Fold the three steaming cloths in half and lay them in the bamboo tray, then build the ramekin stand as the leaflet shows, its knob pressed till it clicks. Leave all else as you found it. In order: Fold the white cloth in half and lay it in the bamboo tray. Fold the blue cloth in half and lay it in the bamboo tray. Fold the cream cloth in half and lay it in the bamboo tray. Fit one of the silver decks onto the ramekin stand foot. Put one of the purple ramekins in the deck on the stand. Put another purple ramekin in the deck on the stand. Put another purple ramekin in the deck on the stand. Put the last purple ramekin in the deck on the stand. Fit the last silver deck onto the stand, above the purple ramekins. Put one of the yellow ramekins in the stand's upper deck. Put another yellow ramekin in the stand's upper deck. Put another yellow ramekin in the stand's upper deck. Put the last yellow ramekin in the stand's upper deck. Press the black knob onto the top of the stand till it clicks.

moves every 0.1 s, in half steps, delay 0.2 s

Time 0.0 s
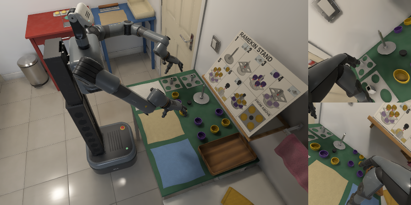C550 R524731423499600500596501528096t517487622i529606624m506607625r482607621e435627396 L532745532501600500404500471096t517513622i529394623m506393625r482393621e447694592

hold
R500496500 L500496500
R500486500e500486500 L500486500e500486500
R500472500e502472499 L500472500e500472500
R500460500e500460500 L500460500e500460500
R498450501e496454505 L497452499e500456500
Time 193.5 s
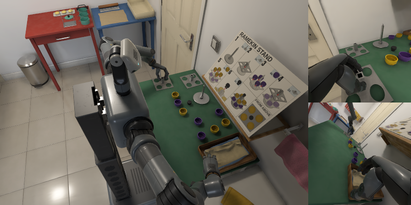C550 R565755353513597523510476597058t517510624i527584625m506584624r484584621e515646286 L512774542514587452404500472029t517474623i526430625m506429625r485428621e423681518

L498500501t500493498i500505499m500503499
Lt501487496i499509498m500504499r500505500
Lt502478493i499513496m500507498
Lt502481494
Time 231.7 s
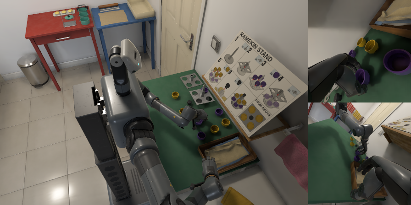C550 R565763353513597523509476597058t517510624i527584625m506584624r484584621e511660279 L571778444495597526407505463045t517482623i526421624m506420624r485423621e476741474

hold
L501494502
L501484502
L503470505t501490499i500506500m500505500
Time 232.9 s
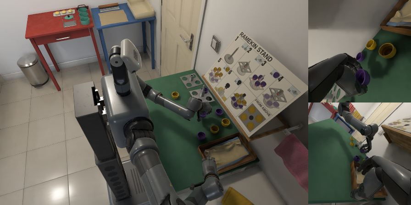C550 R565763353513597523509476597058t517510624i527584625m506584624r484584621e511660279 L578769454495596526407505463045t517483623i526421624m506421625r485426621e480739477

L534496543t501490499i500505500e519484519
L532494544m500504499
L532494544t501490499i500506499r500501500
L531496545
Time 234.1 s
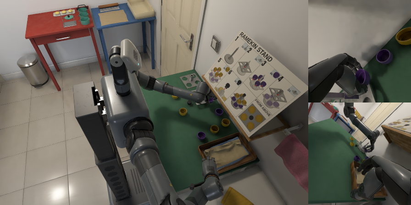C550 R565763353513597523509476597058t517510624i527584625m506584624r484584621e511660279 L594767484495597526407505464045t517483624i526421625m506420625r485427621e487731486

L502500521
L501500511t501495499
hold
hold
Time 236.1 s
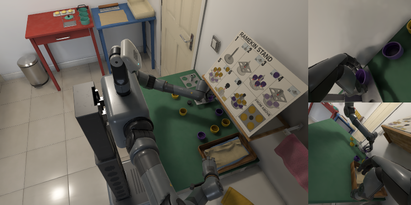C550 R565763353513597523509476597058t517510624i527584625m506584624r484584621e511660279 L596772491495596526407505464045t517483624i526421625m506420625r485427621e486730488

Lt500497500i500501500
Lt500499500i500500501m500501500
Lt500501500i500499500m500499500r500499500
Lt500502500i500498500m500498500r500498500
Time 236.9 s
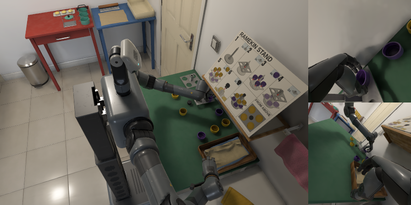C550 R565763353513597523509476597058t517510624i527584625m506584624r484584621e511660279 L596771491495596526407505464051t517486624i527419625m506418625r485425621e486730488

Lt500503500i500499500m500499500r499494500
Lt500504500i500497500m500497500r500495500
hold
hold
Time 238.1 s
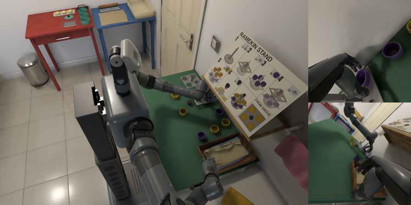C550 R565763353513597523509476597058t517510624i527584625m506584624r484584621e511660279 L596771491495596526407505464060t516491624i527415625m506414625r484415621e486730488

L497484465503506501500
L496500450503510501500
L496506446503512501500
L498506449501514502500
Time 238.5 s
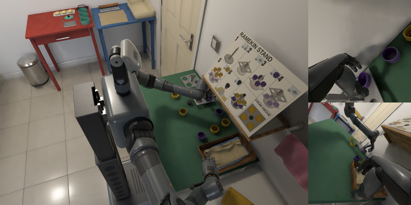C550 R565763353513597523509476597058t517510624i527584625m506584624r484584621e511660280 L595767487496596527406505465060t516491624i527415625m506414625r484415621e487730488

L499504460501518502500
L501504472503522501500
L501504481504526500500
L501502484503528501500
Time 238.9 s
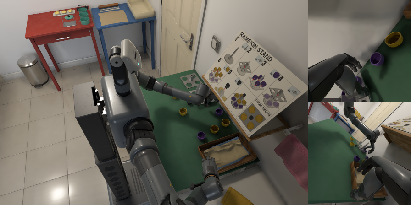C550 R565763353513597523509476597058t517510624i527584625m506584624r484584621e511660280 L595768476498596528403505476060t516491624i527415625m506414625r484415621e487731486

L501500486503530501500
L501502486503530501500t500501500
L501502486503530501500
L502502487505530502500
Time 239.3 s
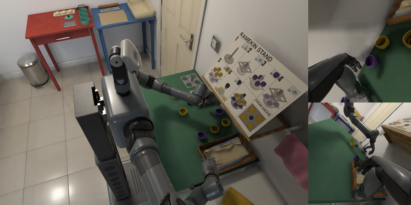C550 R565763353513597523509476597058t517510624i527584625m506584624r484584621e511660280 L595768472504595531400505497060t516491624i527415625m506414625r484415621e485730489

L502502487505530502500
L501502486503528501500i500499500r500499500e500484521
L503500485503528501500
L502500487503530501500
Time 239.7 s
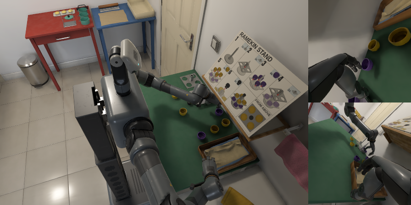C550 R565763353513597523509476597058t517510624i527584625m506584624r484584621e511660280 L596769469510594533402504520061t516492624i527415625m506414625r484415621e484728492

L503502489503530501500
L506502490503530501500m500499500
L509502491502530499500
L509504495502528499500
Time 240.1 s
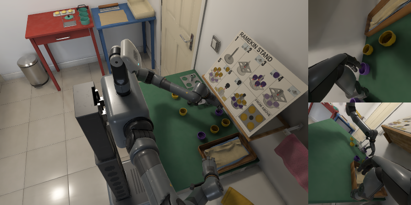C550 R565763353513597523509476597058t517510624i527584625m506584624r484584621e511660279 L597769466517593533409502541061t516492624i527414625m506414625r484414621e485725496

L512504496502528499500
L512502496502530499500t500501500i500499500
L512504498502530499500
L514504497500530500500
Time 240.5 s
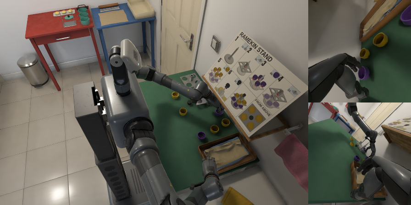C550 R565763353513597523509476597058t517510624i527584625m506584624r484584621e511660279 L599769465525592530420502560062t516492624i527414625m506414625r484414621e487721499

L514504497500530500500
L512504498502530499500m500499500r500499500
L512504498502530499500
L513502500502528499500
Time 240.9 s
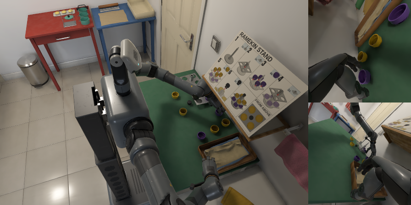C550 R565763353513597523509476597058t517510624i527584625m506584624r484584621e511660279 L603770464531592525436501577063t516493624i527413625m506414625r484414621e490715502

L515502499502528499500
L513504500502526499500
L508502498500520500500
L504500498500512500500
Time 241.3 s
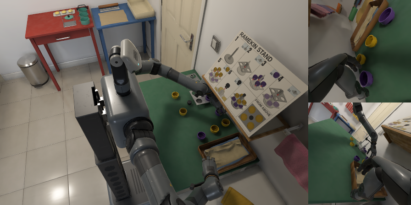C550 R565763353513597523509476597058t517510624i527584625m506584624r484584621e511660279 L606771463537591519454500589063t516493624i527413625m506413625r484413621e495710502

L504498498
hold
hold
hold
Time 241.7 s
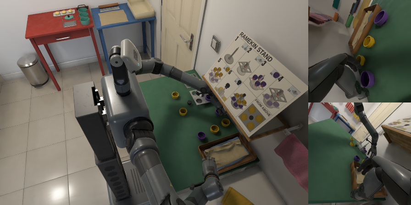C550 R565763353513597523509476597058t517510624i527584625m506584624r484584621e511660279 L607771463539591516463500593063t516493624i527413625m506413625r484413621e498708501

L501504502
L503508501
L507512501
L510516502
L506520499
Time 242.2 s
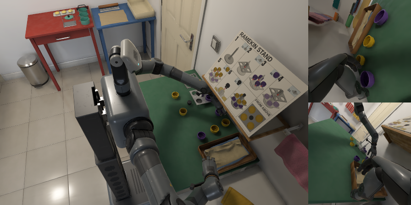C550 R565763353513597523509476597058t517510624i527584625m506584624r484584621e511660279 L608772463539591516463500593063t516493624i527413625m506413625r484413621e498709501

L502522499
L500518500
L500512500
hold
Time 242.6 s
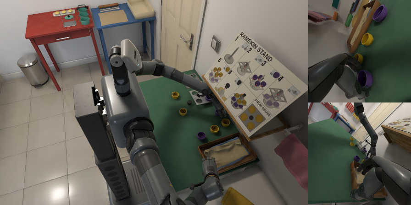C550 R565763353513597523509476597058t517510624i527584625m506584624r484584621e511660279 L609777463539591516463500593063t516493624i527413625m506413625r484413621e500710498

hold
Lt501498500i500502500m500503500r500502500
Lt501497500m500501500r500503500
Lt501492500i500504500m500502500
Lt500499500i500501500
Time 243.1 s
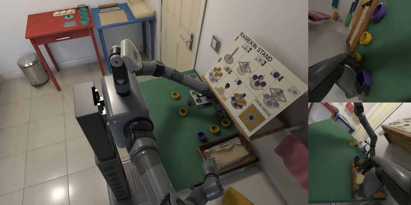C550 R565763353513597523509476597058t517510624i527584625m506584624r484584621e511660279 L609778463539591516463500593063t516493624i527414625m506413625r484413621e500711498

Lt500495500i500503500m500503500r500503500
Lt500492500i500506500m500505500
Lt500488499i499508500m500505500
Lt500488498i499508499m500506499
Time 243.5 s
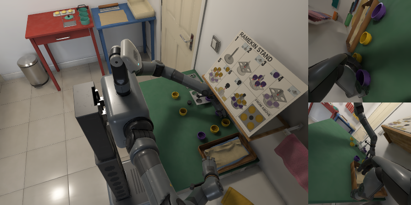C550 R565763353513597523509476597058t517510624i527584625m506584624r484584621e511660279 L609778463539591516463500593056t517488624i527417625m506415625r484416621e500711498

Lt500503500i500500499m500502500r500503500
Lt500499500i500502500m500501500r501507500
Lt501494500i500504500m500501500
Lt501487499i499506500m500502500
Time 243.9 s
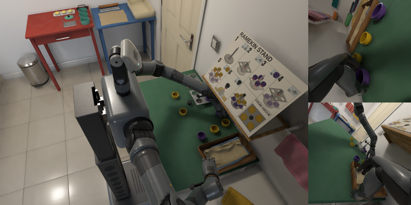C550 R565763353513597523509476597058t517510624i527584625m506584624r484584621e511660279 L609778463539591516463500593047t517483623i527420624m506420624r484419621e500711498

Lt501487498i499507499m500503499
Lt501487498i499509499m500504499r500502499
Lt501488498m500505499
Lt501490498i499508499
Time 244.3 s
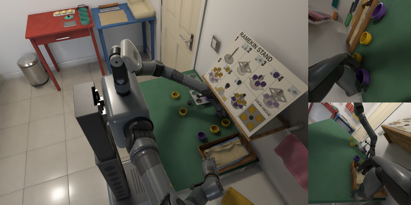C550 R565763353513597523509476597058t517510624i527584625m506584624r484584621e511660279 L609778463539591516463500593045t517482624i527420625m506420625r485425621e500711498

Lm500504499
Lt501491499i499507500
Lt501491499m500503500
L498498501
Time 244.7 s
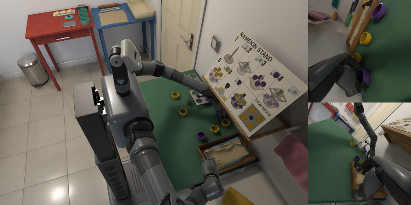C550 R565763353513597523509476597058t517510624i527584625m506584624r484584621e511660279 L609778463539591516463500593045t517482623i526421625m506420624r485427621e500711498

L497492499t501492499i500506499
L496484500t501493499i500505499
L493472499t501494499m500502499
L487462498
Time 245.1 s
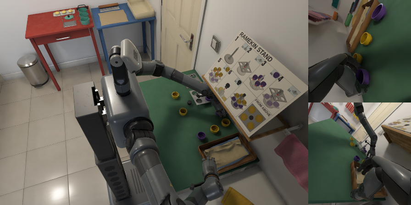C550 R565763353513597523509476597058t517510624i527584625m506584624r484584621e511660279 L609777463539591516463500593046t517483623i526421625m506420625r485427621e500710498

L474464502i500504500e480482531
L464474508t501490499i500505500m500502500
L456484514t502488499i499507500m500503500
L450490517i499507499
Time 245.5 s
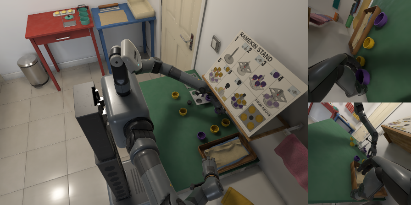C550 R565763353513597523509476597058t517510624i527584625m506584624r484584621e511660279 L605770463539591516463500593046t517483623i526421625m506420624r485427621e497708503

L446494517t501490499
L448494516t501492499i499506499
L452494521t501493499
L455496526t501494499i500505499m500502499
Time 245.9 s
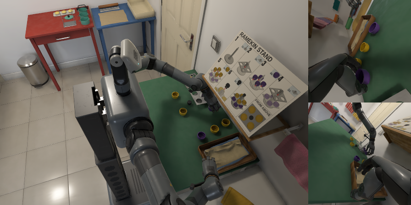C550 R565763353513597523509476597058t517510624i527584625m506584624r484584621e511660279 L594768466540590516463500593045t517482624i526421625m506420625r485427621e487706510

L459498533
L464500539i500504500
L471500543t500491499i500505500m500502500
L472502546t500489499i499507500m500503500
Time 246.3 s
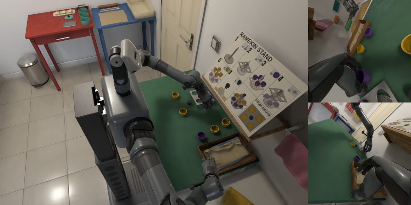C550 R565763353513597523509476597058t517510624i527584625m506584624r484584621e511660279 L585767473540590516463500593046t517483624i526421624m506421624r485427621e478704516

L475500547
L477502542
L482502530t501491498
L490500519t501493499i500505499
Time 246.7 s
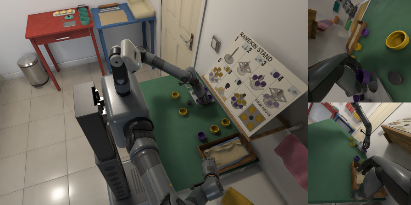C550 R565763353513597523509476597058t517510624i527584625m506584624r484584621e511660279 L579767483540590516463500593045t516482624i526421625m506420625r485427621e471700519

L496500509t501494499
Lt501495500m500502500
Lt501493500
Lt501492499
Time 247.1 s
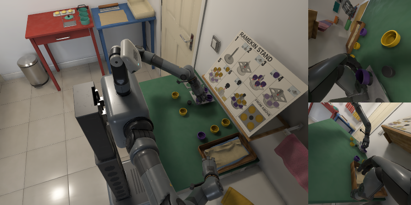C550 R565763353513597523509476597058t517510624i527584625m506584624r484584621e511660279 L577767486540590516463500593046t517483623i526421625m506420625r485427621e468698520

L498500501
L498502501t501493499
L498504501
L498508501
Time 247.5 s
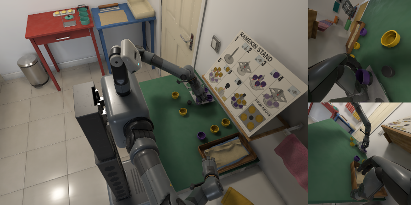C550 R565763353513597523509476597058t517510624i527584625m506584624r484584621e511660279 L577768486539591516463500593046t517483624i526421625m506420625r485427621e468698520

L499510503
L499512503
L500512500
L500508500
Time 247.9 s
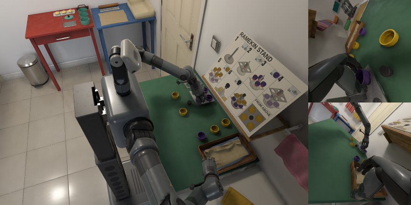C550 R565763353513597523509476597058t517510624i527584625m506584624r484584621e511660279 L577769487539591516463500593046t517483624i526421625m506420625r485427621e468699520

L500504500
hold
hold
hold
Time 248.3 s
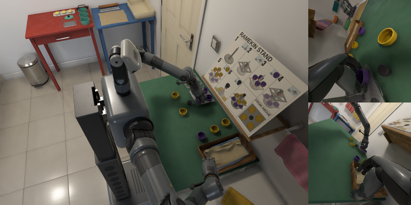C550 R565763353513597523509476597058t517510624i527584625m506584624r484584621e511660279 L576771487539591516463500593046t517483624i526421625m506420625r485427621e468700520

Lt501497500i500502500m500501500
Lt500501500i500501500m500501500
Li500499500m500499500r500499500
Lt500501500i500498500m500498500r500498500
Lt500502500i500497500m500497500r500497500
Lt500503500i500497500m500497500r500496500
Lt500504500i500499500r500495500
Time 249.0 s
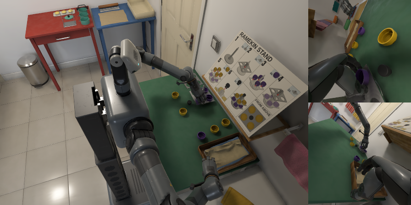C550 R565763353513597523509476597058t517510624i527584625m506584624r484584621e511660279 L576771487539591516463500593049t517485624i527419625m506419625r485425621e468700520

Lm500500499r500494500
Lt500506500i500497500m500497500r499492500
Li500496500m500496500r499493500
hold
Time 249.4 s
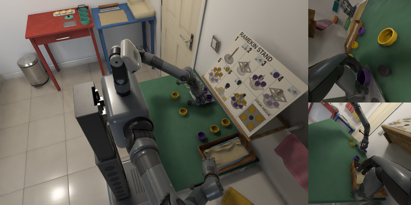C550 R565763353513597523509476597058t517510624i527584625m506584624r484584621e511660279 L576771487539591516463500593055t517488624i527417625m506417625r484419621e468700520

hold
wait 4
L500492500
L499482498
L498470492498498501500
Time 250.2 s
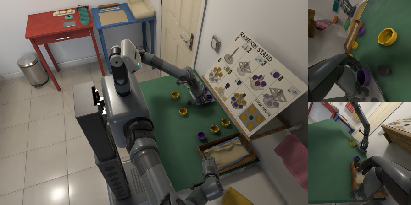C550 R565763353513597523509476597058t517510624i527584625m506584624r484584621e511660279 L576771487539591516463500593063t517493624i527414625m506413625r484413621e468700520

L494468485497494504500
L491478471497484506500
L489492458496476509500t500501500
L488500452494472510500
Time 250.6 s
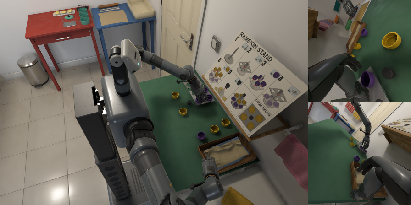C550 R565763353513597523509476597058t517510624i527584625m506584624r484584621e511660279 L576766485538591516461500592063t517493624i527414625m506413625r484413621e467698521

L487500450493472508500
L487500450493472508500
L488500452493472508500
L489500454495472507500
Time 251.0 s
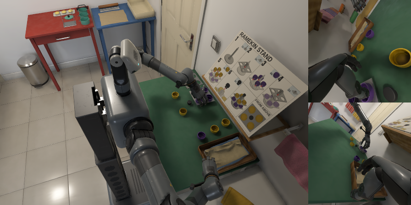C550 R565763353513597523509476597058t517510624i527584625m506584624r484584621e511660279 L573765475528594518444501583064t517494624i527414625m506413625r484413621e466701520

L492500455495472507500i500499500r500499500
L495502453494470506500
L498502454493470504500
L499502455492472502500
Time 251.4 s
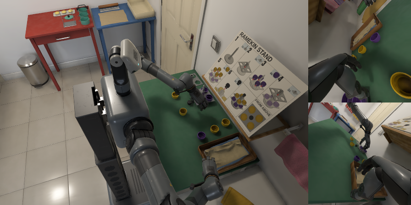C550 R565763353513597523509476597058t517510624i527584625m506584624r484584621e511660279 L570765465519596519428500569064t517494624i527414625m506413625r484413621e466709516

L500502457492472502500
L502502456492470502500
L502502456492470502500
L501504454492472502500
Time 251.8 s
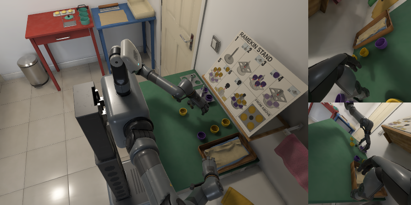C550 R565763353513597523509476597058t517510624i527584625m506584624r484584621e511660279 L570765456512598516414502551064t517494624i527413625m506413625r484413621e468719509

L501504454494472501500
L500504457494472501500
L500504457492472502500
L500502457493472504500e519526458
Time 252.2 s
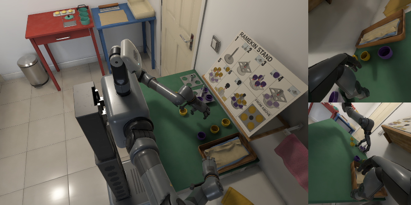C550 R565763353513597523509476597058t517510624i527584625m506584624r484584621e511660279 L570766446507599512405503531064t517494624i527413625m506413625r484413621e470728500

L502502456495472503500e520524457
L502504453494470501500e519524451
L503506451494470501500t500501500i500499500m500499500
L504508448494472501500
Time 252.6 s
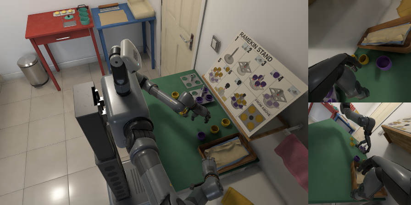C550 R565763353513597523509476597058t517510624i527584625m506584624r484584621e511660279 L570767436503600508400502509064t517494624i527413625m506413625r484413621e474734491

L505510445493472499500
L506512443495472498500
L506512447496474497500r500499500
L506508460497482499500
